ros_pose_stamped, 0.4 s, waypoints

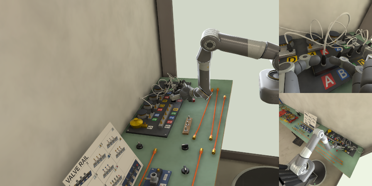R 711 -190 63, 83 -45 -33, -46 -89 5, 22, tips 0 -26 158, 30 105 171, 0 19 160, -30 105 171. Base. Camera 273 1548 1019, 33 -82 -46, -94 -32 -12
pose: {position: {x: 0.7113, y: -0.1904, z: 0.0626}, orientation: {x: 0.795, y: -0.178, z: 0.557, w: 0.159}}
gripper: {position: 0.0218}
thumb: {thumb_x: 0.0000, thumb_y: -0.0257, thumb_z: 0.1579}
index: {index_x: 0.0303, index_y: 0.1052, index_z: 0.1711}
middle: {middle_x: 0.0000, middle_y: 0.0194, middle_z: 0.1602}
ring: {ring_x: -0.0303, ring_y: 0.1054, ring_z: 0.1710}
base: {forward: 0.0000, left: 0.0000, turn_left: 0.000}

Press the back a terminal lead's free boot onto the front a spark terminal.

pose: {position: {x: 0.7138, y: -0.1899, z: 0.0667}, orientation: {x: 0.898, y: -0.202, z: 0.379, w: 0.096}}
gripper: {position: 0.0223}
thumb: {thumb_x: 0.0000, thumb_y: -0.0237, thumb_z: 0.1574}
index: {index_x: 0.0303, index_y: 0.1242, index_z: 0.1568}
middle: {middle_x: 0.0000, middle_y: 0.0224, middle_z: 0.1600}
ring: {ring_x: -0.0303, ring_y: 0.1243, ring_z: 0.1575}
